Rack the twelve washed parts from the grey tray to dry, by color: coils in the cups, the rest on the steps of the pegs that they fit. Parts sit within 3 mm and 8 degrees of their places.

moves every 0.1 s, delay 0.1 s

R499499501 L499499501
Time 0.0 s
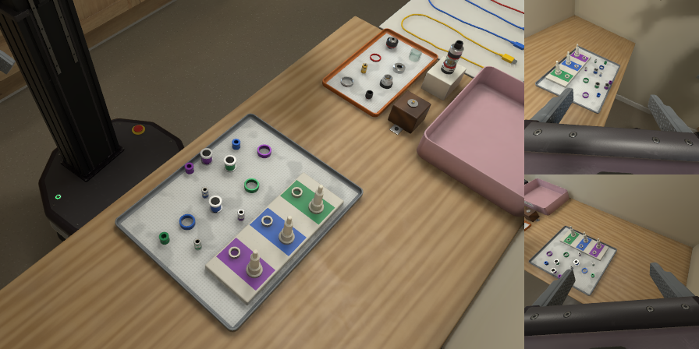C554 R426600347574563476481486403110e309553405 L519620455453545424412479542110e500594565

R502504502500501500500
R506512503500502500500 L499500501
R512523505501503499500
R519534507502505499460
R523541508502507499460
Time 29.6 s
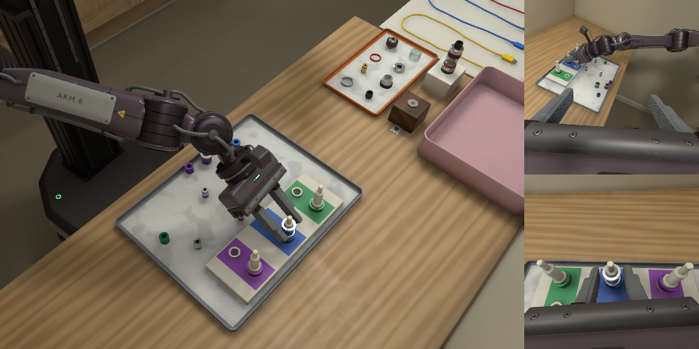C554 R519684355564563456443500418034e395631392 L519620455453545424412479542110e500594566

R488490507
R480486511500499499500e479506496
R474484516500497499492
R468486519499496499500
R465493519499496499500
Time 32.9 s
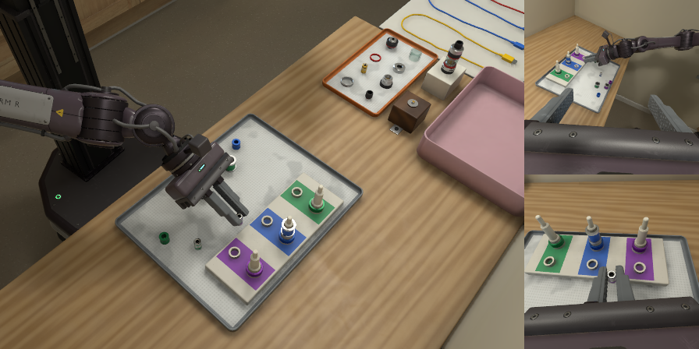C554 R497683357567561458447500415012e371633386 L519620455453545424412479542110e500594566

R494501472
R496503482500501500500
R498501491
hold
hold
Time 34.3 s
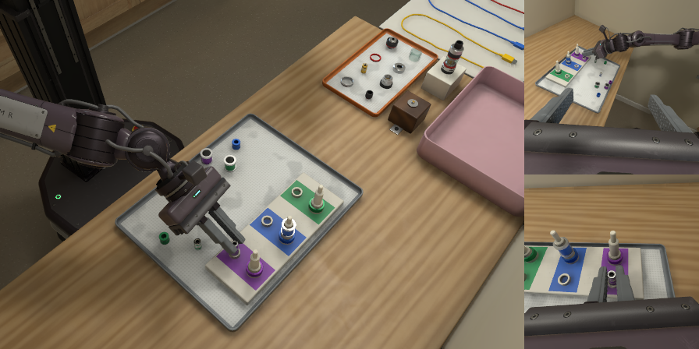C554 R496684346565561456444500417012e372632385 L519620455453545424412479542110e500595566

R499506500
R499507501
R499505501
R499503500500500500511
R499501500
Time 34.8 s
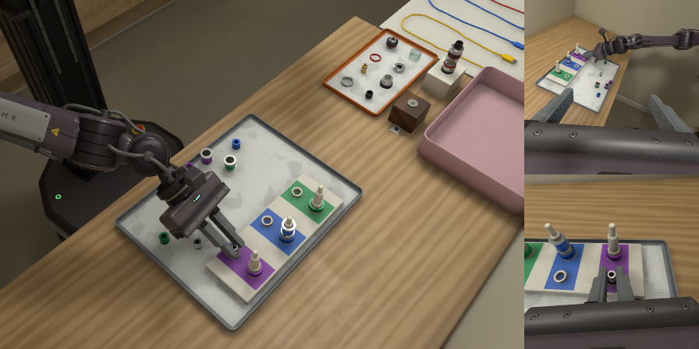C554 R496688346565561456444500417012e372633386 L519620455453545424412479542110e500595566

hold
hold
hold
hold
hold
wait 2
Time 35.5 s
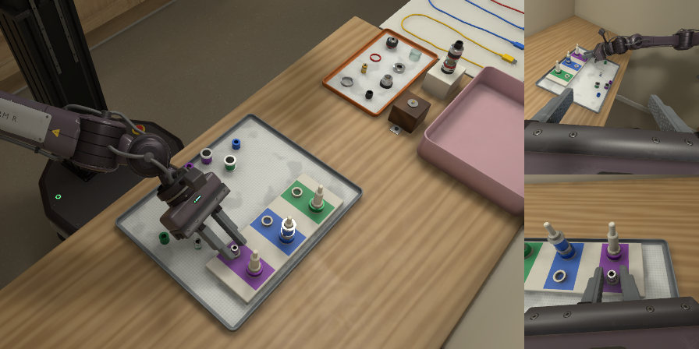C554 R496688346565561456444500417023e373633386 L519620455453545424412479542110e500595566

R492494504500501500503
R483490508500502500500
R471490510500504500500
R463494510500506500500
R469500507500505500500
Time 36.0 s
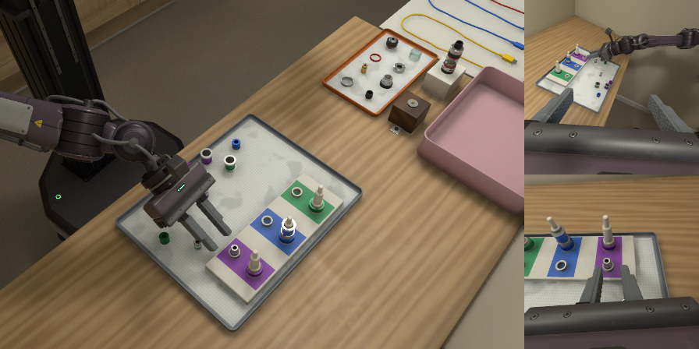C554 R487685350563562453440500420026e365632385 L519620455453545424412479542110e500595566

R480505504500503500500
R490504502
R497501501
hold
hold
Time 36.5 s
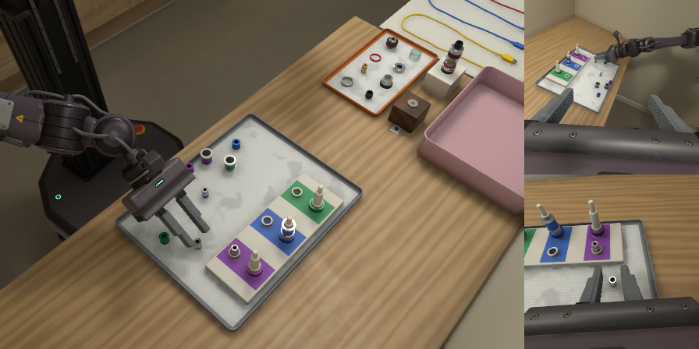C554 R479686351561562450437500422026e357631384 L519620455453545424412479542110e500595566

R499505501
R499511500
R499513501
R499511501
R499506501
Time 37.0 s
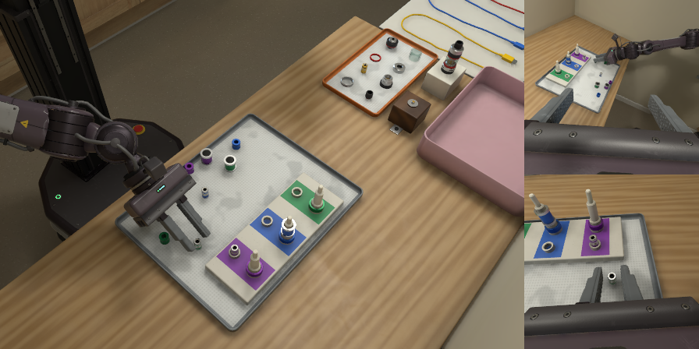C554 R479691351561562450437500422026e358632385 L519620455453545424412479542110e500595566

hold
hold
R499499500500501500484
hold
hold
hold
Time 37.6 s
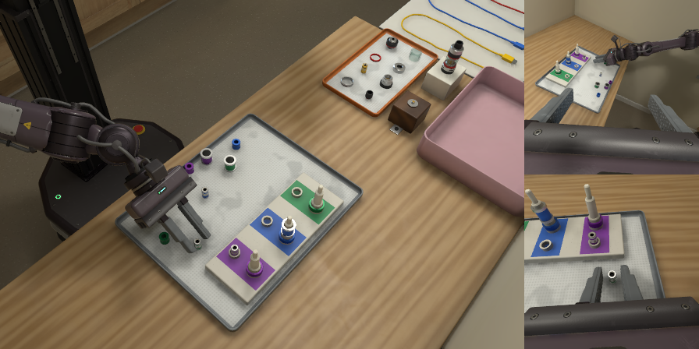C554 R479692351561562450436500423026e359632385 L519620455453545424412479542110e500595566

hold
hold
hold
R499499500500499500497
hold
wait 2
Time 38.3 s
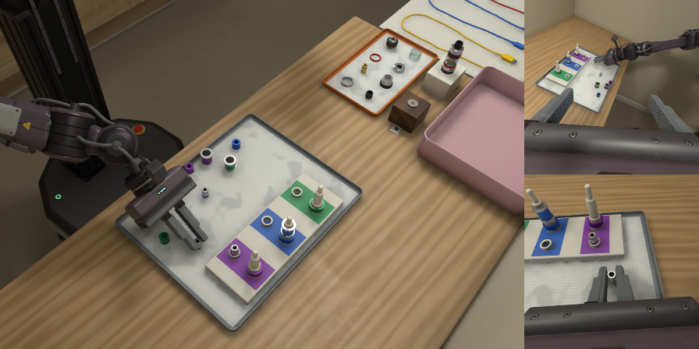C554 R479692351561562450437500422012e359632385 L519620455453545424412479542110e500595566

hold
R505494504
R513489509500499500500
R525487516500497500500
R536488522500495500500
R542490525500494500500
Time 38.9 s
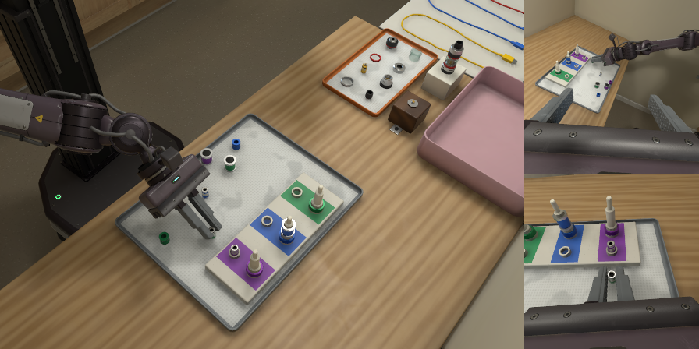C554 R488688356562562452440500420012e363633386 L519620455453545424412479542110e500595566

R544491527500493500500
R545492527500493500500
R544493527500493500500e541504513
R542495526500493500500
R538497525501494500500
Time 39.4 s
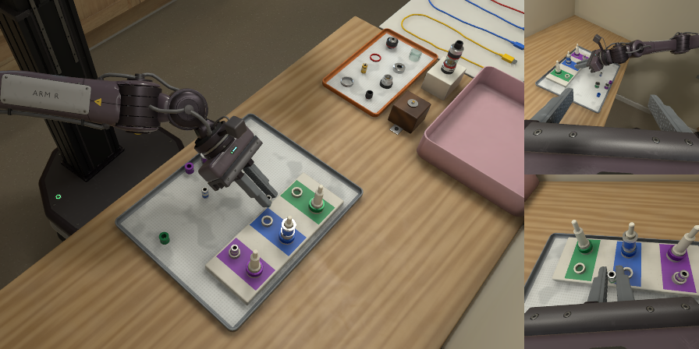C554 R512684371568562461450499413012e383636391 L519620455453545424412479542110e500595566

R529499518
R518502511500499499500
R507501505
hold
hold
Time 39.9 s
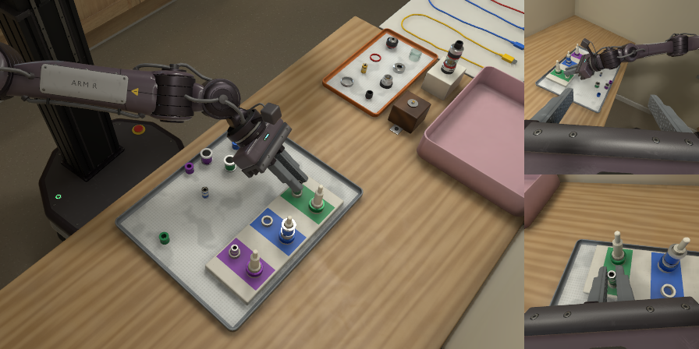C554 R524684379570562464454500411012e396635396 L519620455453545424412479542110e500595566

hold
hold
hold
R499501500
R498503500
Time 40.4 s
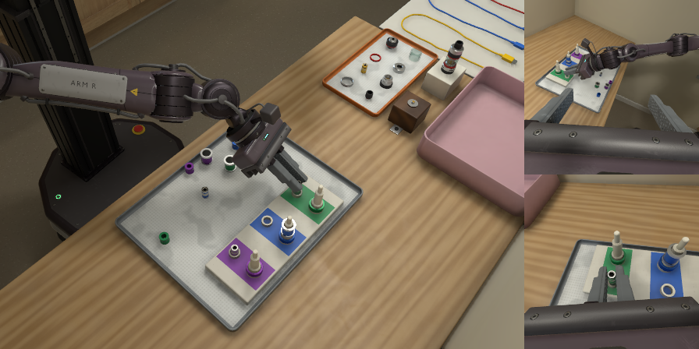C554 R524685379570562464454500411012e396635396 L519620456453545424412479542110e500595566

R498506500
R498507499
R499505499
R499503500500500500511
hold
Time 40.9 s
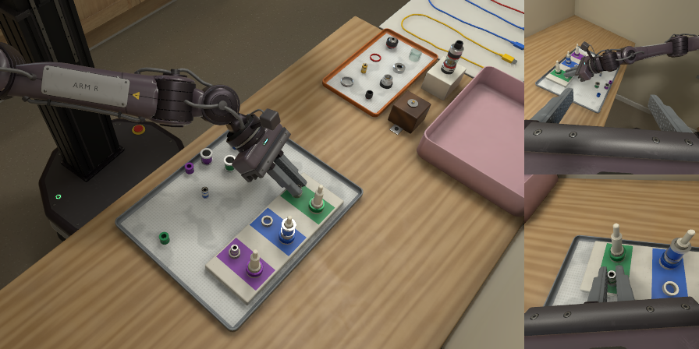C554 R524688378570562464454500411012e396635397 L519620455453545424412479542110e500595566

hold
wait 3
R498499500
hold
hold
hold
